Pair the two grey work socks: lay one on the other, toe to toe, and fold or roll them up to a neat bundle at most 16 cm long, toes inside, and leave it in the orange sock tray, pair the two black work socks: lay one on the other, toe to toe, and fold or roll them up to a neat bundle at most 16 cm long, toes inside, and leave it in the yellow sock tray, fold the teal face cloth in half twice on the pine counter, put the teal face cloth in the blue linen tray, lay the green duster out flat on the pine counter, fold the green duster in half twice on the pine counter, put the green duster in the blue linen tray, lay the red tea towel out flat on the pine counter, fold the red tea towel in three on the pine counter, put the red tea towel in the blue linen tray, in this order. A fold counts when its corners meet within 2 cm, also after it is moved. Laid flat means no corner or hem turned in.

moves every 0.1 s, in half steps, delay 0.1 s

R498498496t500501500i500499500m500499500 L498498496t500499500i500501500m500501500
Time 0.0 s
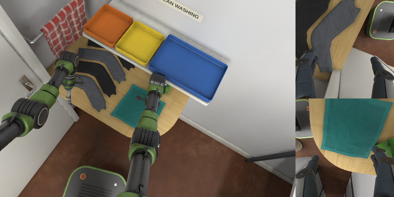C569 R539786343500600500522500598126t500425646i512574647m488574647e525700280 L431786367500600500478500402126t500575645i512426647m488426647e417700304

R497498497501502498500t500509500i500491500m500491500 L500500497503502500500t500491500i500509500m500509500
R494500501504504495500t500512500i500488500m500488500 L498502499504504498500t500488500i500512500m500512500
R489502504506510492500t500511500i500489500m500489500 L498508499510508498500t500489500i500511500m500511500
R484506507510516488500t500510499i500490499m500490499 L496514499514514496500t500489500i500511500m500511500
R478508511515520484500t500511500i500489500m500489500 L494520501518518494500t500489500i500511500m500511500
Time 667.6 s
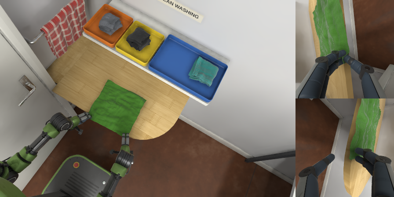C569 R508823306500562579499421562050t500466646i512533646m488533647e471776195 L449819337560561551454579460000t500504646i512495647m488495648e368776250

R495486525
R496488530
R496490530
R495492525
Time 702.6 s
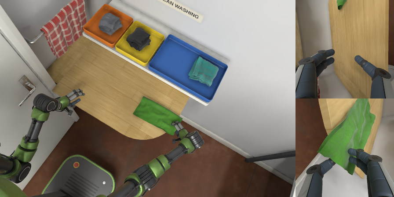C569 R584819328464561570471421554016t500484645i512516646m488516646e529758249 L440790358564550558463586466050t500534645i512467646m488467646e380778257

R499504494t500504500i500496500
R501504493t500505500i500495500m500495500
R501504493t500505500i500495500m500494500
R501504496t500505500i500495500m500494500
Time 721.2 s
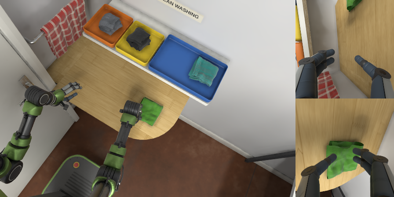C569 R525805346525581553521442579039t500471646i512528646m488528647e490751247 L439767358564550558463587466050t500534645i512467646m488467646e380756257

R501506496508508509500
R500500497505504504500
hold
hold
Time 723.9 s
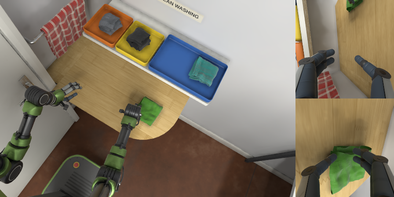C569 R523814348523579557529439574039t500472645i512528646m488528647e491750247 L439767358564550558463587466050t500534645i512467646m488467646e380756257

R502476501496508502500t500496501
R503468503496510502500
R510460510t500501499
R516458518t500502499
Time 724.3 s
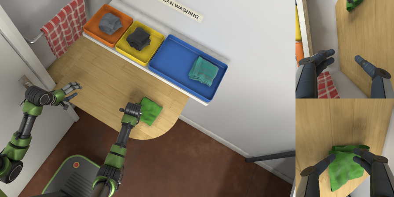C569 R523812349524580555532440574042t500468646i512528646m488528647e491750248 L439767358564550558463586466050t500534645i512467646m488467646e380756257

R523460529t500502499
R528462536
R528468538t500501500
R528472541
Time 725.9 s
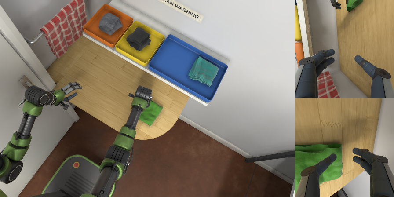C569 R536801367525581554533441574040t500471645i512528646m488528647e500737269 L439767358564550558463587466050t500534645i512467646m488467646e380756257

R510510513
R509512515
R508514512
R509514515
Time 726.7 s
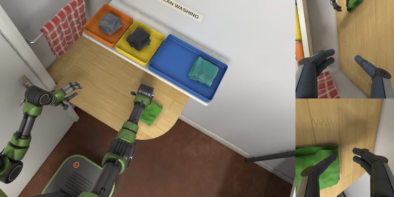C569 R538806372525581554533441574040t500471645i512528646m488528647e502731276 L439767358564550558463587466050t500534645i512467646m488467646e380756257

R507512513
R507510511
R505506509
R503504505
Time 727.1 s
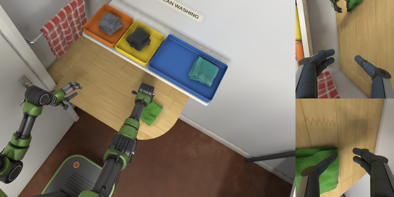C569 R540808374525581554533441574040t500471645i512528646m488528647e504728279 L439767358564550558463586466050t500534645i512467646m488467646e380756257

hold
hold
R500492500
R500484500
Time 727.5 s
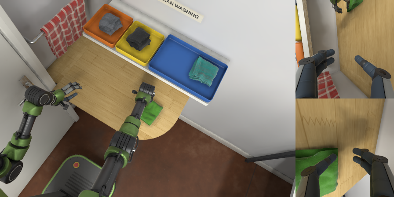C569 R540809375525581554533441574040t500471645i512528646m488528647e505725281 L439767358564550558463586466050t500534645i512467646m488467646e380756257

R500472500
R500462497
R500454497
R498452496
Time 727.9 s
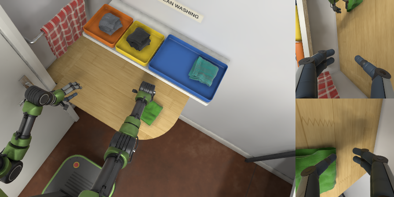C569 R540806376525581554533441574040t500471645i512528646m488528647e504726280 L439767358564550558463586466050t500534645i512467646m488467646e380756257

R496462489
R492474478
R486486460
R479490447
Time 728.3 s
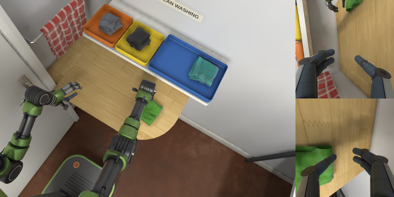C569 R540800374525581554533441574040t500471645i512528646m488528647e502731275 L439767358564550558463586466050t500534645i512467646m488467646e380756257

R475494436
R475496433
R476500437
R478504441
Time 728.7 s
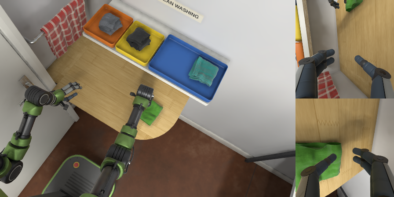C569 R536799365525581554533441574040t500471645i512528646m488528647e499740265 L439767358564550558463587466050t500534645i512467646m488467646e380756257

R480510445
R482514446
R484518451
R487520456
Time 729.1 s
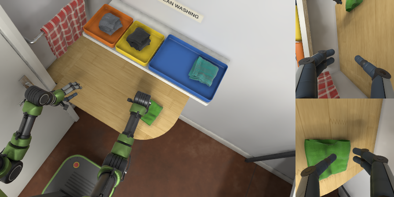C569 R533800357525581554533441574040t500471645i512528646m488528647e496744259 L439767358564550558463586466050t500534645i512467646m488467646e380756257

R488518464
R491514472
R495508483
hold
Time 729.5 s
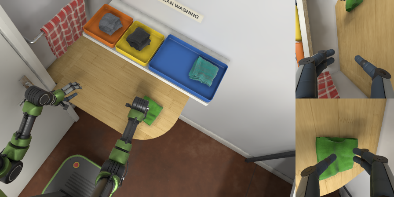C569 R531803351525581554533441574040t500471645i512528646m488528647e494748252 L439767358564550558463587466050t500534645i512467646m488467646e380756257

hold
hold
R504500498
R510502498
R518504497500502500500
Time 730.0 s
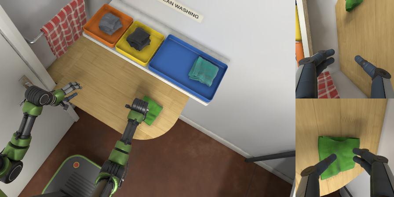C569 R531804351525581554533441574040t500471645i512528646m488528647e494748252 L439767358564550558463586466050t500534645i512467646m488467646e380756257

R524508496
R528512497
R528516497501502498500
R528518497503504500500
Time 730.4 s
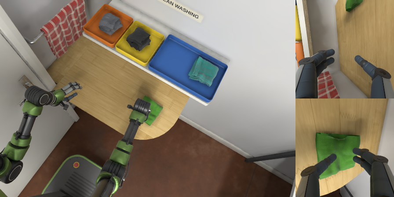C569 R535805350525581553534441573040t500471645i512528646m488528647e496747253 L439767358564550558463586466050t500534645i512467646m488467646e380756257

R524522496
R515524497503504500500
R508526496
R504526498
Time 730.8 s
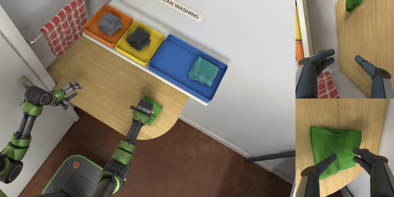C569 R539808350526580554535440572040t500471645i512528646m488528647e497747253 L439767358564550558463586466050t500534645i512467646m488467646e380756257

R501524498
R501520498
R500516497
R500510497
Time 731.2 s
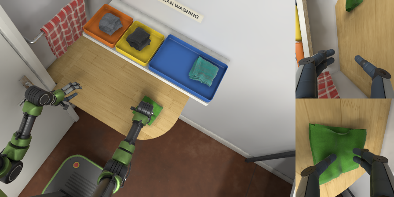C569 R539812350527580554535440572040t500471645i512528646m488528647e497747254 L439767358564550558463586466050t500534645i512467646m488467646e380756257

hold
R495500496
R491498492
R484498485
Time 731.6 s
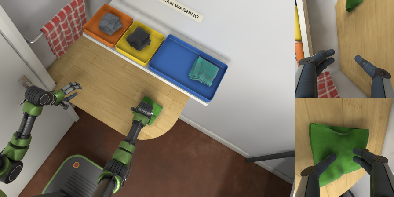C569 R539814350527580554535440572040t500471645i512528646m488528647e497747253 L439767358564550558463586466050t500534645i512467646m488467646e380756257

R478498480500498500500
R473500473
R470500470500496500500
R467500468500496500500
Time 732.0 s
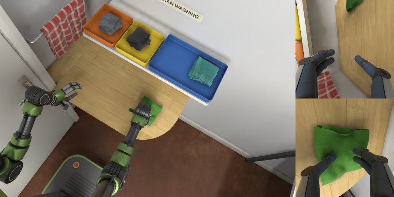C569 R537814348526580554535440572040t500471645i512528646m488528647e495749251 L439767358564550558463586466050t500534645i512467646m488467646e380756257

R465498467500496500500
R465498467500496500500
R465498467
R465500467500496500500
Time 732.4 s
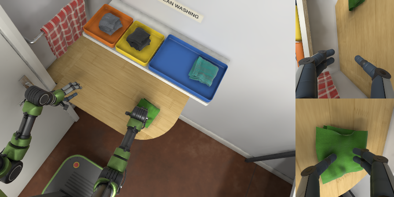C569 R531814342525580555533440573039t500471645i512528646m488528647e491752243 L439767358564550558463586466050t500534645i512467646m488467646e380756257

R464500468500496500500
R464500468500496500500
R465498467500496500500
R465498467500496500500
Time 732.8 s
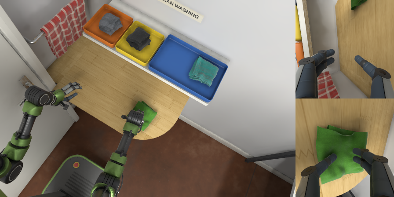C569 R526814338524580555532440573039t500471645i512528646m488528647e489753239 L439767358564550558463586466050t500534645i512467646m488467646e380756257

R464500465500496500500
R465500467500496500500
R465500467500496500500
R465498467
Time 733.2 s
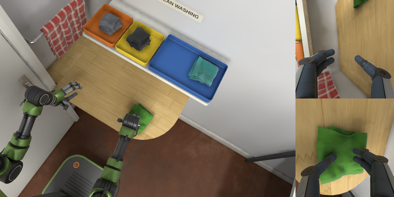C569 R520814333523580555530440574039t500471645i512528646m488528647e487755233 L439767358564550558463587466050t500534645i512467646m488467646e380756257

R465498467500496500500
R465498467
R465500467500496500500
R465500467500496500500
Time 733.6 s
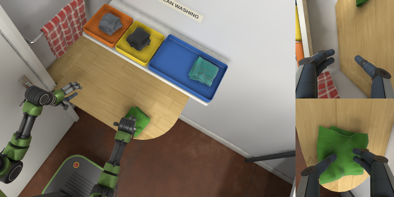C569 R515814327522580556529440575039t500471645i512528646m488528647e484756226 L439767358564550558463587466050t500534645i512467646m488467646e380756258

R464498468
R467500471500496500500
R470498473
R478500477
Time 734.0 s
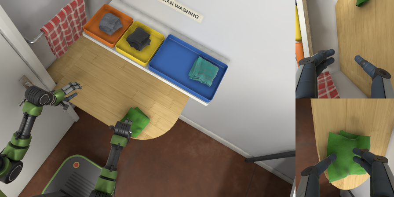C569 R509814323521580556527440575039t500471645i512528646m488528647e482756220 L439767358564550558463587466050t500534645i512467646m488467646e380756258

R483498483502498501500
R489500488
hold
hold
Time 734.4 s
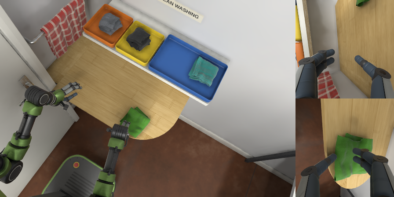C569 R507814320520580557527440575039t500471645i512528646m488528647e481757218 L439767358564550558463587466050t500534645i512467646m488467646e380756258

hold
hold
R501492498498504499500 L503502497497498497500t500506500i500495500m500495500
R501486498498508499500 L504506495491498495500
R503476500497512500500 L509512492485496493500
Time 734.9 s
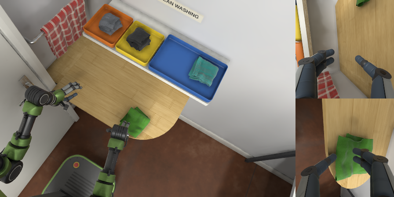C569 R507813320521580556528440575039t500471645i512528646m488528647e481757218 L440767358564550558464586465057t500538645i512464646m488464646e380756258

R503470503497514500500 L510516490479494491500
R504464514499512502500 L516522487473494489500
R508462525 L518526484469492485500
R511462540 L521528484464492484500
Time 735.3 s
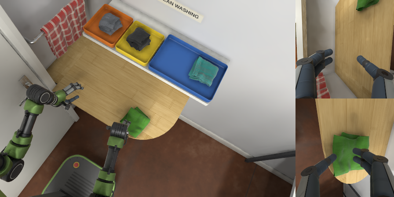C569 R507809321524581554532441574039t500471645i512528646m488528647e482757219 L441770357565553554469584455060t500539645i512463646m488462646e381756259

R515466551 L522530482464492484500
R517474555 L522528482464492484500
R517482555 L521530481464492484500
R518488554 L521532481464490484500
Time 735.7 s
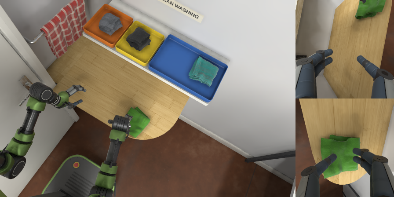C569 R509804329524581554533441574039t500471645i512528646m488528647e483756227 L445775354567557547479576438060t500539645i512463646m488462646e382756262

R518492554 L522532479464490484500
R520494552 L524532481464490484500
R520494552 L525532479464492484500t500504500i500495500m500496500
R519496549 L525532479464492484500t500512500i500487500m500487500
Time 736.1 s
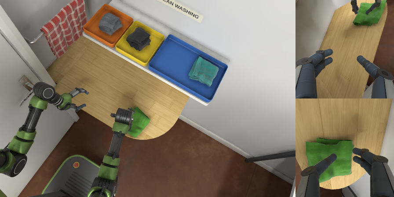C569 R513803339524581554533441574039t500471645i512528646m488528647e486754237 L449781351570560538490562422061t500540645i512462646m488462646e383756264

R517496545 L523534478463492483500t500514500i500485500m500485500
R514498537 L525534476464490484500m500489500
R510498529 L525534476464490484500
R508498519 L526534475464490484500
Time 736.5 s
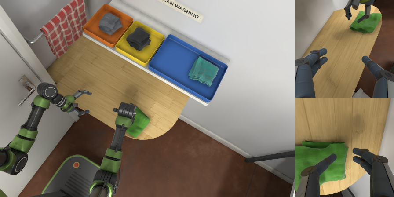C569 R515803345524581554533441574039t500471645i512528646m488528647e488752244 L453786348574560530499546411089t500553645i512448646m488448646e383757266

R504500511 L526536475464492484500
R505502509 L526536475464492484500
R505504509 L527536473464492484500
R506506512 L527538473464490484500
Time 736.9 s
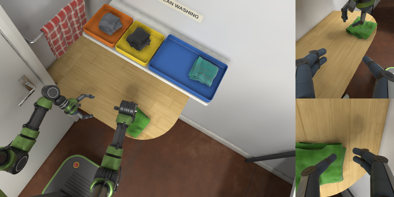C569 R516803347524581554533441574039t500471645i512528646m488528647e488751246 L458792344578558522506528404090t500554645i512447646m488447646e384757267

R507508513 L527538473464490484500
R507510513 L526536475467490484500
R509508515 L523532475470492486500
R507510513 L519526480476494488500
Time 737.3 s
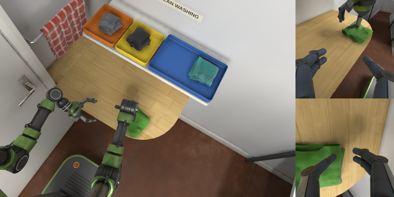C569 R517805350524581554533441574039t500471645i512528646m488528647e489750249 L462798340582555516513509401090t500554645i512447646m488447646e384757268

R507510513 L514520483482496490500
R508512512 L509512489
R508512512
R508512512
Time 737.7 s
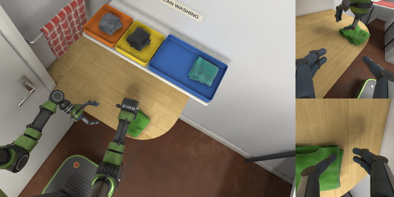C569 R519807352524581554533441574039t500471645i512528646m488528647e490749251 L464801338584553513515500401090t500554645i512447646m488447646e384757268

R508512512
R508512512
R509510515
R507508516
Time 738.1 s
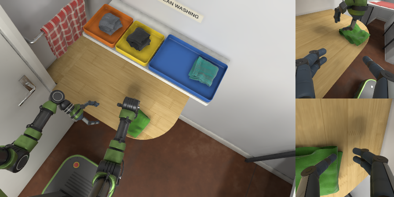C569 R520809354524581554533441574039t500471645i512528646m488528647e491748254 L464801338584553513515500401090t500554645i512447646m488447646e384757268

R509506518
R509504518
R509500518
R507498516
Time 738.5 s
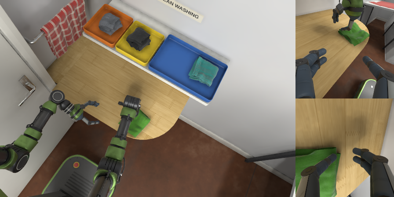C569 R521810358524581554533441574039t500471645i512528646m488528647e492746257 L464801338584553513515500401090t500554645i512447646m488447646e384757268

R507500513
R504498511
R504498508
hold
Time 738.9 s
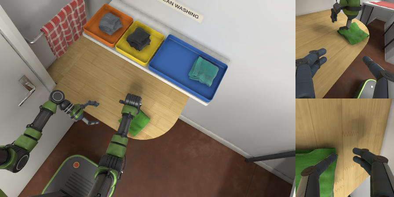C569 R522810360524581554533441574039t500471645i512528646m488528647e492745259 L464801338584553513515500401090t500554645i512447646m488447646e384757268

hold
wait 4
L503498497
hold
hold
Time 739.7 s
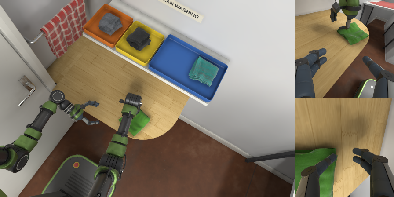C569 R522810360524581554533441574039t500471645i512528646m488528647e493745260 L464801338584553513515500401090t500554645i512447646m488447646e384757268

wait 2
R501492498
R500484500
R501470498
R501458498
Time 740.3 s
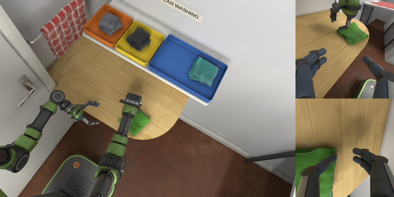C569 R523809360524581554533441574039t500471645i512528646m488528647e493745260 L464801338584553513515500401090t500554645i512447646m488447646e384757268

R502450494
R505446491
R501458483
R497472475
